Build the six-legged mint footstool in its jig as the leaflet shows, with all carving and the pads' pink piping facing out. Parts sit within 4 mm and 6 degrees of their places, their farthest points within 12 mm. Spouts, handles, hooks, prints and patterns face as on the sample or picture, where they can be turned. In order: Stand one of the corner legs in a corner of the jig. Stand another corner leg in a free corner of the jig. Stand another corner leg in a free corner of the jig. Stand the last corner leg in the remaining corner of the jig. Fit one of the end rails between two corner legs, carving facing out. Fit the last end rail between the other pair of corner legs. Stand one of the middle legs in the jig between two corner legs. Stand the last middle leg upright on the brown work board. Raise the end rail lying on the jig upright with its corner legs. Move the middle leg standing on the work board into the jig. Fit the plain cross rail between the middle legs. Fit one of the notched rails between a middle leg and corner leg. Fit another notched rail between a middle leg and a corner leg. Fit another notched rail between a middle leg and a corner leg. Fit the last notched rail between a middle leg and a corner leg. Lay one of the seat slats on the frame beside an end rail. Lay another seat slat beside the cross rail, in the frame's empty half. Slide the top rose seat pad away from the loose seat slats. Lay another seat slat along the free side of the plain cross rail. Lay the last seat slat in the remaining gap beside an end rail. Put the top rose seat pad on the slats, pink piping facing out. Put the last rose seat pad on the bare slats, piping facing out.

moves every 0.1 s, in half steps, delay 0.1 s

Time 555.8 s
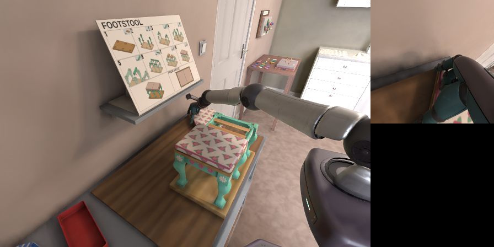C533 R511653502469595496487500599071t515488623i516605624m506544574r490541566l479539559e565570402

R536498520499526504500i499501500
R539498519502528504500i498501499
R540498518502528504500
R540498515502528504500i497501499
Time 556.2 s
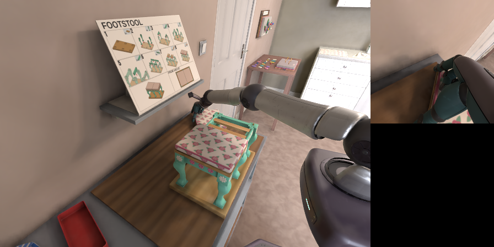C533 R516653506466594500502500600071t515488623i517603625m506544574r490541566l479539559e565571402

R539500511500526503500i497503499
R534498510500524503500i497504498
R524498506500518503500i497505498
hold
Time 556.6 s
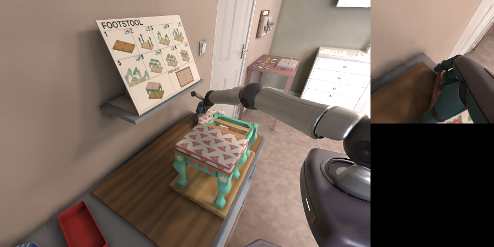C533 R522653509465593506516500599071t515488623i515605624m506544574r490541566l479539559e564569402

R507496498500504500500
hold
R501496496
Ri500499500
